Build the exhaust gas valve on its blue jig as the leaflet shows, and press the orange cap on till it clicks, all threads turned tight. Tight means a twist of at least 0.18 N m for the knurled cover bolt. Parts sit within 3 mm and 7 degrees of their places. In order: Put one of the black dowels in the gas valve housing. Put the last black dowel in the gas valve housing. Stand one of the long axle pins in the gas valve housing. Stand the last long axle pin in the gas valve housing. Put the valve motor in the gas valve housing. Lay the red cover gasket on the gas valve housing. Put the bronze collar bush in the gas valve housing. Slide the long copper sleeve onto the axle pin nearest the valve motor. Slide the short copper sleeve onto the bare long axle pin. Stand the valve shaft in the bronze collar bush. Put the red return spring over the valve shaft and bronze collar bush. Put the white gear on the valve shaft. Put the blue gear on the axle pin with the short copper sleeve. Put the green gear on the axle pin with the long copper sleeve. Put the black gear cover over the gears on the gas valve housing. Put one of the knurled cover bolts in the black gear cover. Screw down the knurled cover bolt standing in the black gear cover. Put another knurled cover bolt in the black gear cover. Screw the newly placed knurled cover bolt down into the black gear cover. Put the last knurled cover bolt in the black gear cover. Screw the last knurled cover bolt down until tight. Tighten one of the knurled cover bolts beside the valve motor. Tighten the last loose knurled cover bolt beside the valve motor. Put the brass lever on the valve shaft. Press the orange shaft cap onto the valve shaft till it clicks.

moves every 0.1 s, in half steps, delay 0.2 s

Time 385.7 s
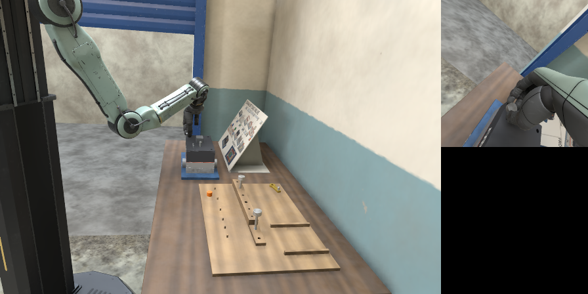C519 R470601591500600499488501599015t519538648i531572650m508573649r487549575e421572509

R500498500501572498500
R499500502500570500500r500501497
R499500502500570500500
R499498502499572497500r500501497
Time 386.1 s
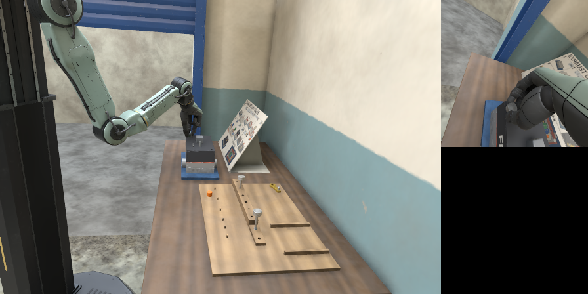C519 R470601591499600500543500590015t519538648i531572650m508572649r487550571e409577504

R499498502499572497500
R499498502500570500500
R500498500500572500500r500501499
R499498502498574499500
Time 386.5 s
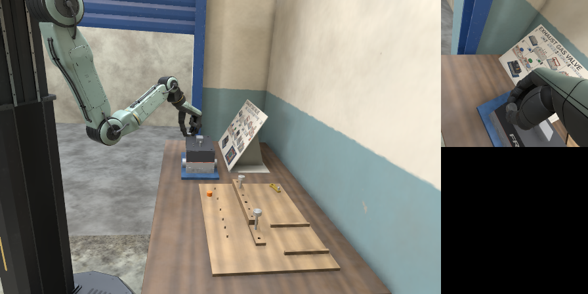C519 R470601591500600500583500555015t519538648i531572650m508573649r487551568e404578505

R499498502498578499500
R499498502498580499500
R499498502498584499500
R500498500498580499500
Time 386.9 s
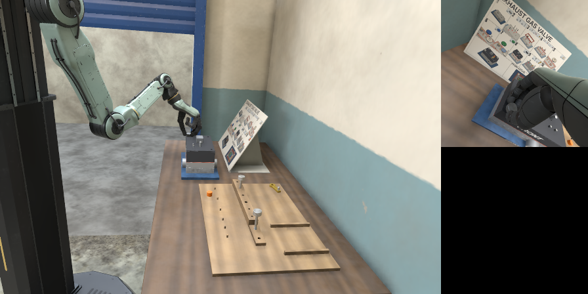C519 R470601591500600501600500501015t519538648i531572650m508573649r487551567e403575513

R500498500497550501500
R500498500497518501500
hold
hold
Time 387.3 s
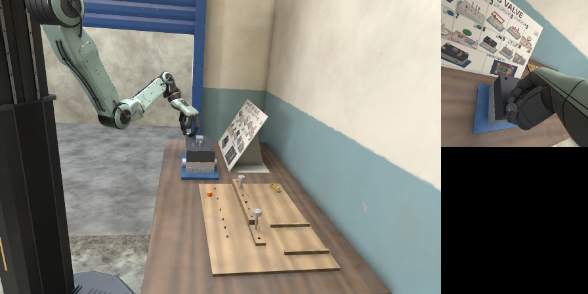C519 R470601591500600500590500457015t519538648i531572650m508573649r487551567e406569525

hold
hold
R500496500
hold
Rt504517495
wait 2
Rt502509498i499495499m500496499
Rt499500500i500499500m500499500
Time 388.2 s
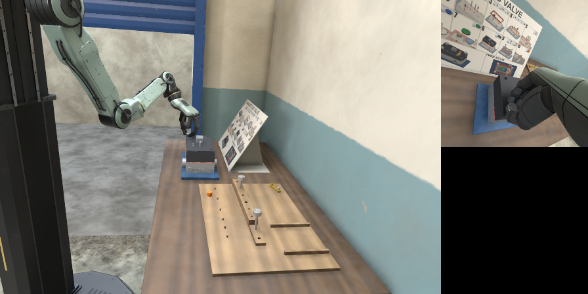C519 R470601591500600499590500456015t519538648i531572650m508573649r487551567e407569526

Rt500499500i500501500m500501500
hold
R498498499t500500499i500501499m500501499
Rt500499500i500501500m500501500
Rt500495500i500506500m500505500r500500501
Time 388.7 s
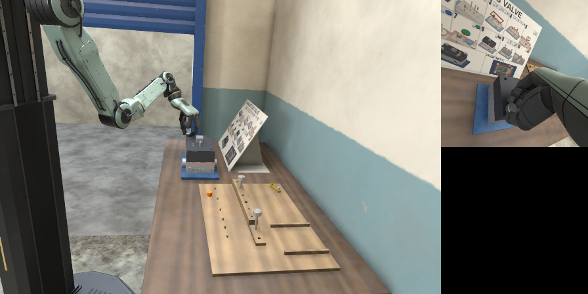C519 R471601591500600500590500456019t519535649i531573650m508574650r487551567e407569526

R500496500t501494500i500510500m500507500r500498506
R501476498t501496500i500507500r500497508
R504456493r500498508
R518448471500494500500i499500500r500499506
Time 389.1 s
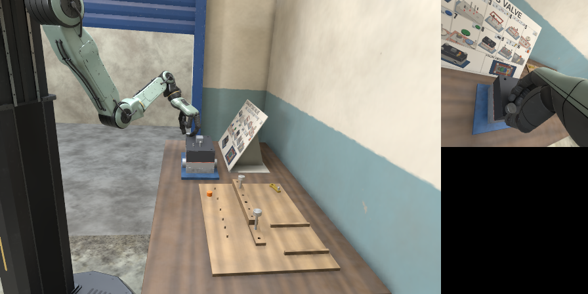C519 R470600591500600499590500456031t519531649i531581650m508580650r487550571e407569526

R536450447500490500500
R552464424500486500500r500500502
R561478408500482500500r500500501
R564490401500480500500
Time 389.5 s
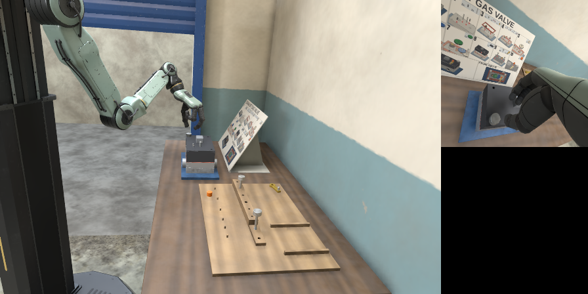C519 R476589583500600500592500461033t519530649i530582650m508582650r487548579e409569524

R565498399500480500500
R565502399498480499500
R564504401498480499500
R564506401498480499500
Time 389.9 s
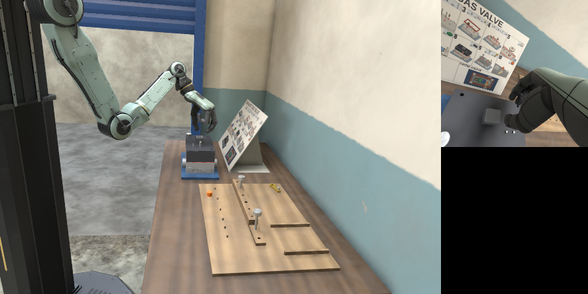C519 R490587562500600500597501476033t519530649i530582650m508582650r487548579e411574511

R564506401501482498500
R564508401501482498500
R564512401498480499500
R564516401498480499500
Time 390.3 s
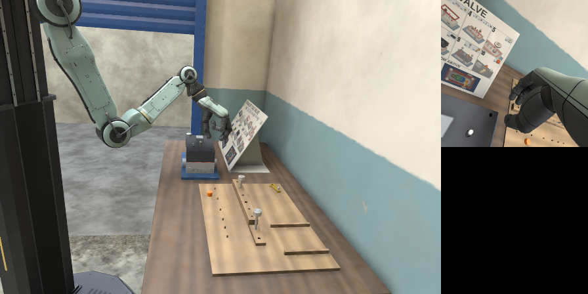C519 R504589540500600500600501491033t519530649i530582650m508582650r487548579e413577499

R565520404501482498500
R564528405501482498500
R561538408499482497500
R551550421499486497500
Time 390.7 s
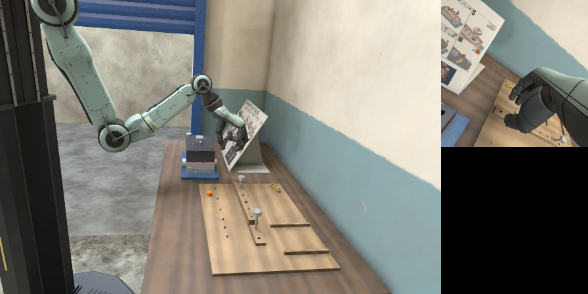C519 R518592518499600500600501506033t519530649i530582650m508582650r487548579e417578489

R539558439500490500500
R525556464500494500500
R511544485499498497500
R502524497
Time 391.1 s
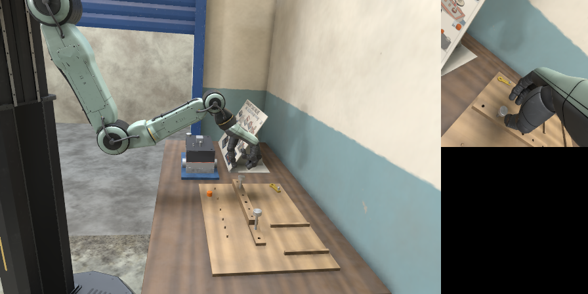C519 R528604502499600500599501517033t519530649i530582650m508582650r487548579e420577483

R499508502
hold
hold
hold
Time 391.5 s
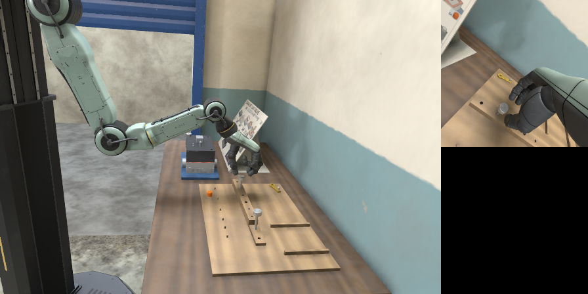C519 R529608501500600500598500517033t519530649i530582650m508582650r487548579e419577482

hold
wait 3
R499514511500498500500m500501500
R497526521
R497528517
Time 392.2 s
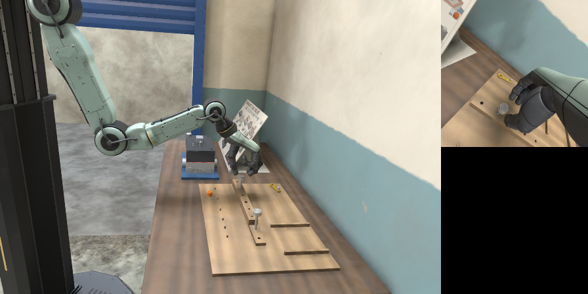C519 R529608501500600500599500517033t519530649i530582650m508582650r487548579e419578482

R501518507
R500510500
hold
hold
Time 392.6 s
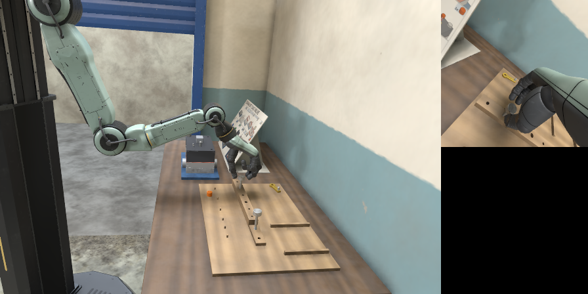C519 R529613504500600500598500518033t519530649i530582650m508583650r487548579e418578483

hold
Rt500502500i500499500m500499500
Rt500505500i500495500m500496500
Rm500496500
Rt500504500i500495500m500495500
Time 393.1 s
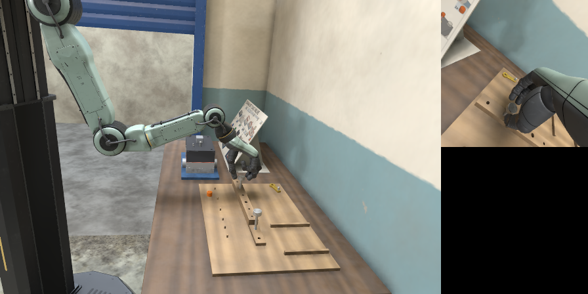C519 R529614504500600500598500518033t519530649i530582650m508582650r487548579e417578482

Rt500504500i500495500m500495500
Rt500504500i500495500m500495500
Rt500499500i500495500m500495500
Ri500499500m500495500
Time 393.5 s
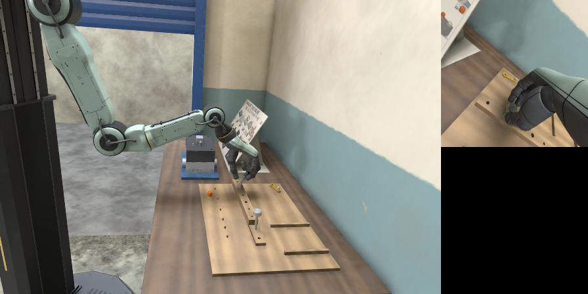C519 R529614504500600500598500518021t519536649i530576650m508576650r487548579e417578482

Rt501507498i500498499m500499499
Rt501515496i499495498m499498498r500500497
R500498500r500500496
R500482500t501511497m500496498
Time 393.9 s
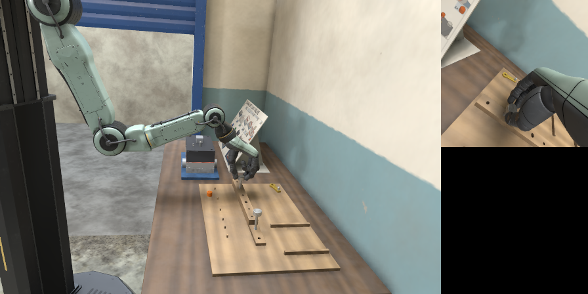C519 R529614504500600500598500518019t519535649i530572650m508572650r487548579e417578482

R502466501r500500497
R500456500t501511497i499494498m500495498r500500497
R498452503t501512497r500500497
R493450517499490502500t501514497i499493498m500494498r500501497
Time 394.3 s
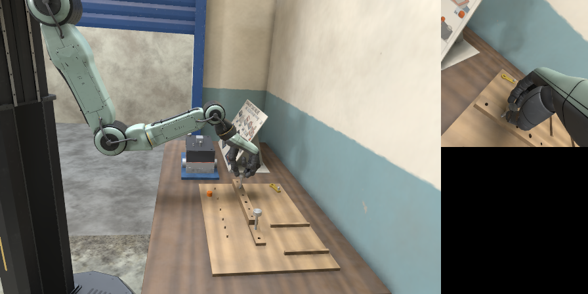C519 R529610504500600500598500518016t519538648i530573650m508574649r487548575e418578483

R486448538499478502500t502515496i499492498m500493498r500501497
R475450566502462501500r500501497
R465456588502450501500i499492497m499493497r500501497
R460462597500444500500
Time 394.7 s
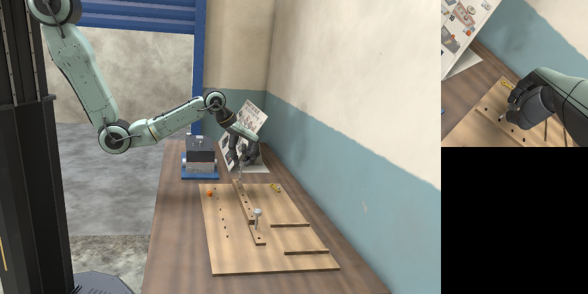C519 R527599508500600499597500526016t519538648i531573650m508574650r487549571e422576484

R461468599500442500500
R461470599501442503500r500502499
R460472601501442503500
R460472601502442501500
